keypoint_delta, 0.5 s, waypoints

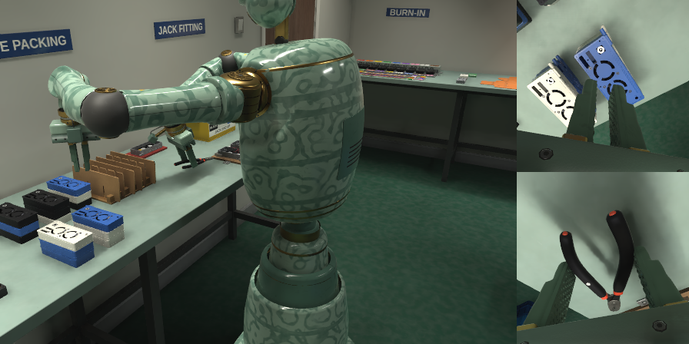R -238 540 1393, 24 95 19, -62 -1 78, 57. L -452 414 1029, -1 100 0, 96 1 26, 13. Base. Camera 607, 0 38 92, 100 0 0

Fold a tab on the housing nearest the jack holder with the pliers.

R500492500494500508506500493 L500500500 B500500500
